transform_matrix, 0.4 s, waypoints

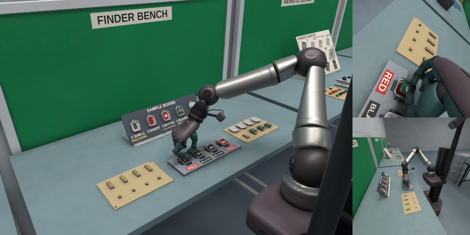R 440 157 36, 0 -1 -100, 6 100 -1, 7, tips 18 31 106, 18 62 107, 7 44 66, -10 41 60, -22 41 54. Base. Camera -222 682 625, 72 -53 -46, -60 -80 -1
matrix: -0.998 0.065 0.001 0.440 0.065 0.998 -0.010 0.157 -0.002 -0.009 -1.000 0.036; gripper: 0.007; thumb: 0.018 0.031 0.106; index: 0.018 0.062 0.107; middle: 0.007 0.044 0.066; ring: -0.010 0.041 0.060; little: -0.022 0.041 0.054
base: 0.000 0.000 0.000

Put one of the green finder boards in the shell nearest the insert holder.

matrix: -0.998 0.070 0.006 0.441 0.070 0.998 -0.003 0.161 -0.006 -0.003 -1.000 0.032; gripper: 0.003; thumb: 0.018 0.034 0.105; index: 0.019 0.059 0.106; ring: -0.010 0.041 0.059; little: -0.021 0.040 0.054
base: 0.000 0.000 0.001
